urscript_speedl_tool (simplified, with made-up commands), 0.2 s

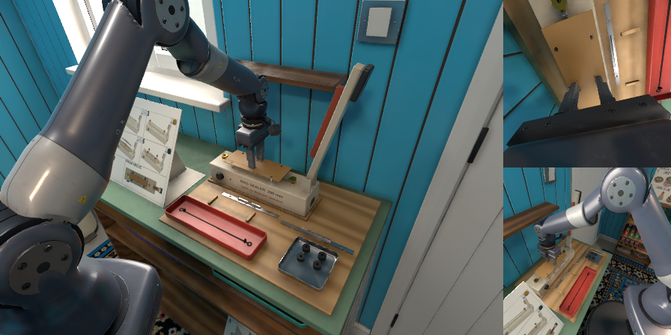R -15 485 699, 0 100 0, -56 0 -83, 35. Base. Camera 600, -3 59 81, 100 6 0

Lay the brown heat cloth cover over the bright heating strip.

speedl(in_tool([0.004, 0.002, 0.018, 0.00, 0.00, 0.00]), a=5)
rq_move(195)
set_base([0.000, 0.000, 0.00])
